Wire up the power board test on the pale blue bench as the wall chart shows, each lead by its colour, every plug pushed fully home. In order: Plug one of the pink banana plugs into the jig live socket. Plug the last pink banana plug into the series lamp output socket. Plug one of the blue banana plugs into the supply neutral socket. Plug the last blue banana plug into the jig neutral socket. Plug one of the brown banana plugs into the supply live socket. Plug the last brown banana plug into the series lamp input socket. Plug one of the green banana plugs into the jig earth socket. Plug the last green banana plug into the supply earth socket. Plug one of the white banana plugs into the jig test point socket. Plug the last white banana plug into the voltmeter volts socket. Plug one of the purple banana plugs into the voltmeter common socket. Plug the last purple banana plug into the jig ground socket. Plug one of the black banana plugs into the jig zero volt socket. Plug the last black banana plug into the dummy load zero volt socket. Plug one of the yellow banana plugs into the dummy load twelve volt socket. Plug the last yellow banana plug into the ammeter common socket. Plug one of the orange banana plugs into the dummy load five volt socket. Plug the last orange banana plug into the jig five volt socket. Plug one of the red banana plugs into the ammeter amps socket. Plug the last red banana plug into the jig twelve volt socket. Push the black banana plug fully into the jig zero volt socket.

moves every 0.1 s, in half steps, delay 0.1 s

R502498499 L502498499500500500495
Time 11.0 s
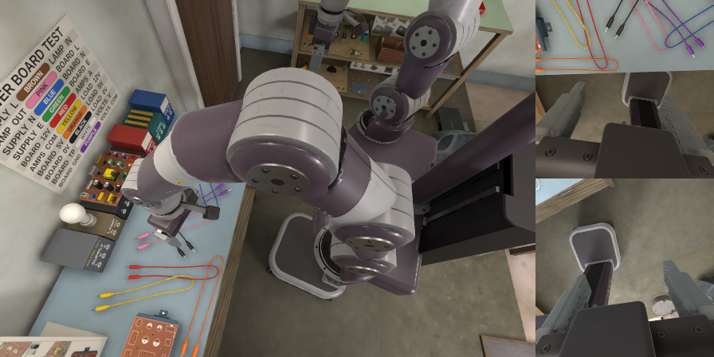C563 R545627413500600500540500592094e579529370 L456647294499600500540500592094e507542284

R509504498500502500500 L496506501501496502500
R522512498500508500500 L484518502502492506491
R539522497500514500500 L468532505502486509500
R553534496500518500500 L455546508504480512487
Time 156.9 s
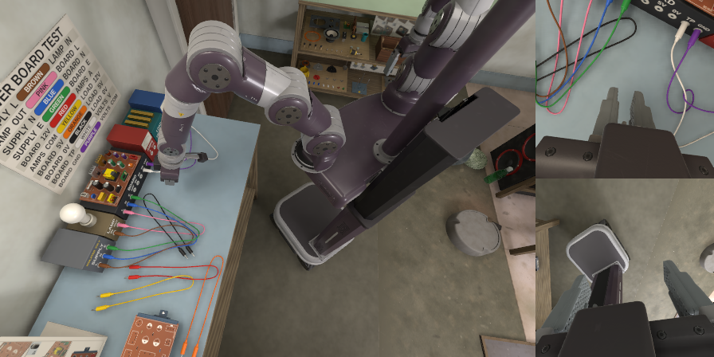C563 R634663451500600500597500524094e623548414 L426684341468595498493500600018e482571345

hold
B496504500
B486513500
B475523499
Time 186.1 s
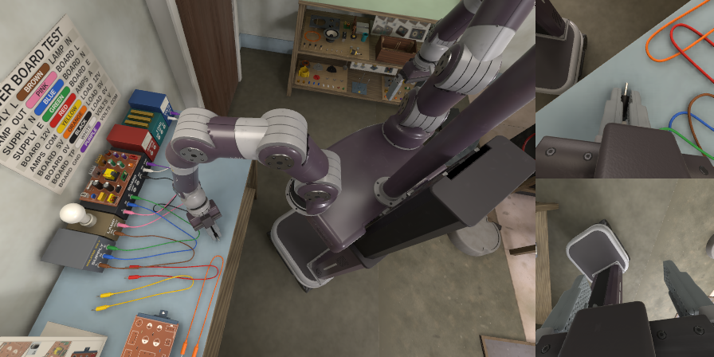C563 R629663419500600500597500523094e617550380 L463714302527587458416500446025e471599325

L500502500
L500498500
L500498503
L496498508
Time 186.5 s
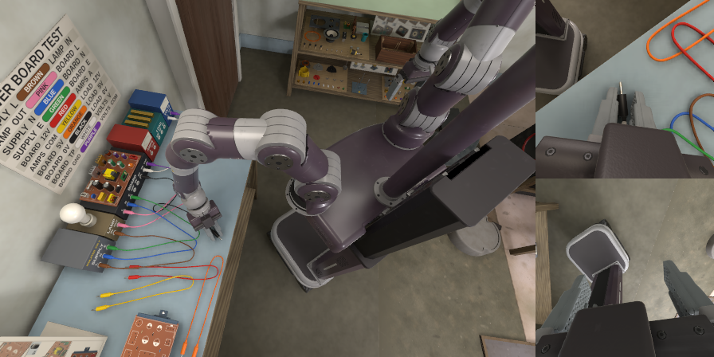C563 R629663419500600500597500523094e617550380 L463715303527587458416500446020e471599325

L493498513
L495498509
hold
L500500500
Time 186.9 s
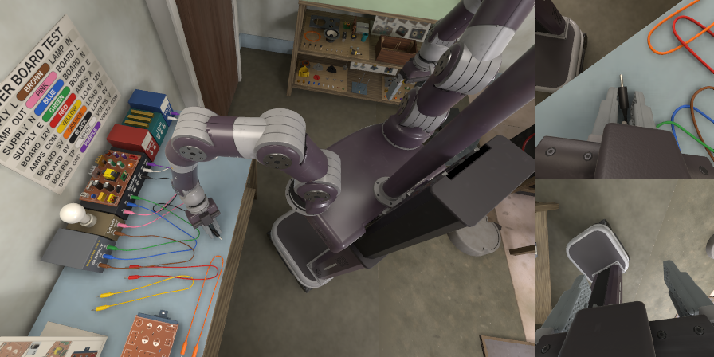C563 R629663419500600500597500523094e617550380 L462715304527587458416500446020e470600326

L500500500500500500480
hold
hold
hold
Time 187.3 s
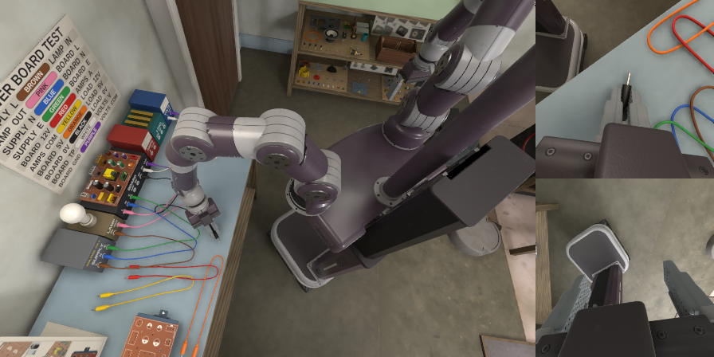C563 R629663419500600500597500523094e617550380 L462715304527587458416500446011e470600326

L503498500
L503494500
L502490499
L502492499
hold
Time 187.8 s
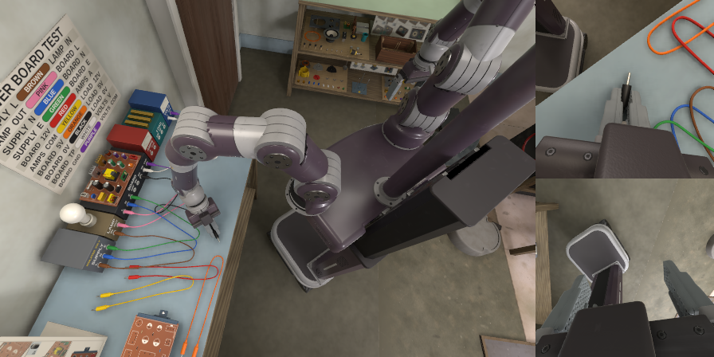C563 R629663419500600500597500523094e617550380 L462714304527587458416500446011e471599326

hold
L498480507
L493462513500504500500
L493454521500514500500
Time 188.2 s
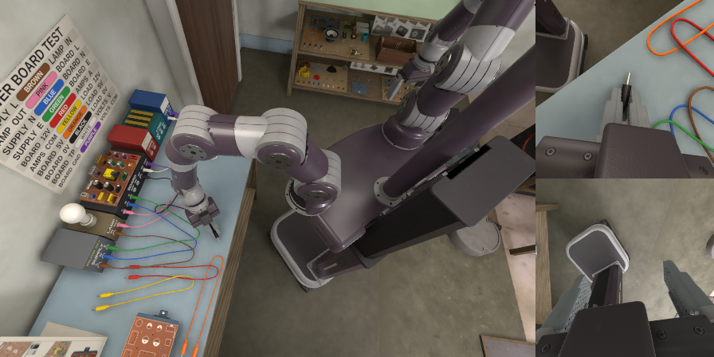C563 R629663419500600500597500523094e617550380 L461711305526587458416499446010e472595327

L498454527500524500500
L500460528500532500500
L498470527499534498500
L498476527499536498500
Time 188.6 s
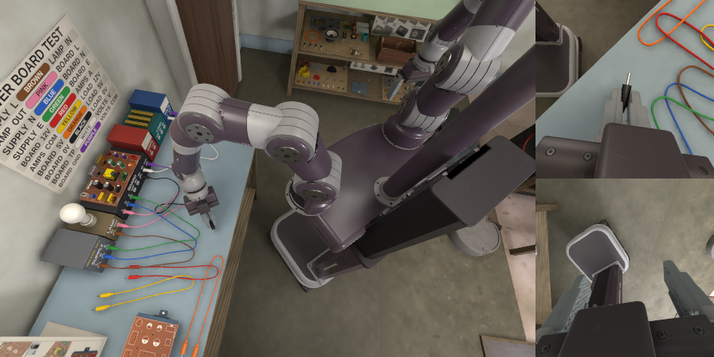C563 R630663419500600500597500523094e617550380 L460701312516587452405499468010e478588333

L498476527502536499500
L496478531502536499500
L495482535500536500500
L491484540500536500500
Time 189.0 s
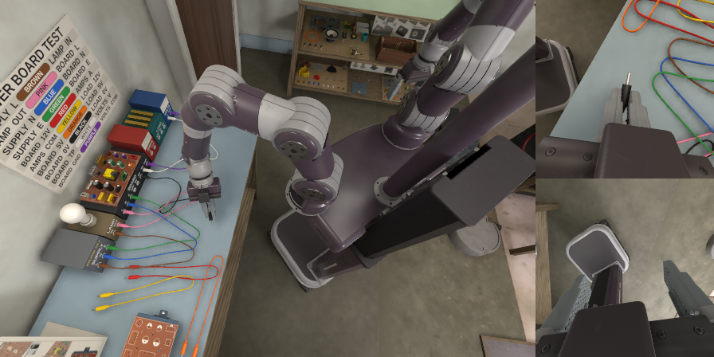C563 R629663419500600500597500523094e617550380 L459697318504587450400500492010e484583338

L488486546500536500500
Re500502500 L486490550500536500500e512490531
L484492554502536499500
L481494556502536499500
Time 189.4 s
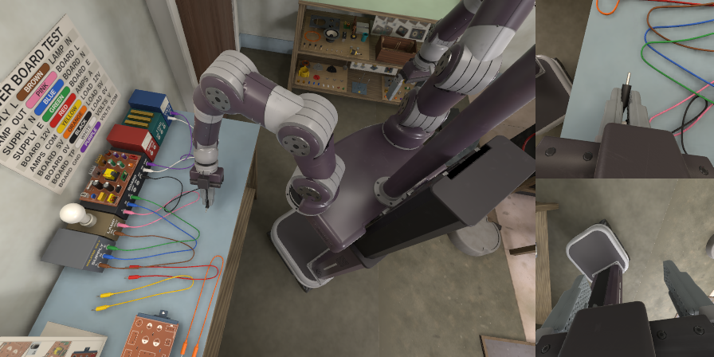C563 R629663419500600500597500523094e617550380 L457694329490586451402500520010e488581345

L479496557500536500500
L480496559501536502500
L479496563503536500500
L478498566500536500500
